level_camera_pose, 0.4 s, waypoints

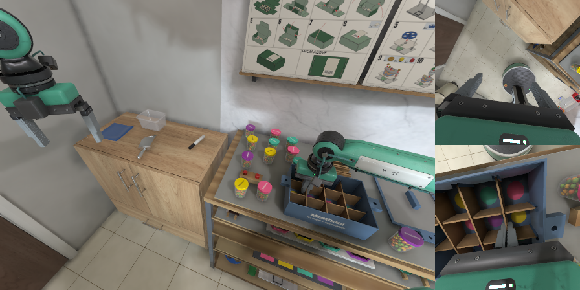R 321 526 380, 0 100 0, -94 0 35, 2. L -342 243 318, 0 100 0, 99 0 13, 110. Base. Camera 576, 0 64 77, 100 0 0
R580632345500600500406500535002 L414561330500600500599500513110 B500500500

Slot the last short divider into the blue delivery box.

R580632345500600500406500535025
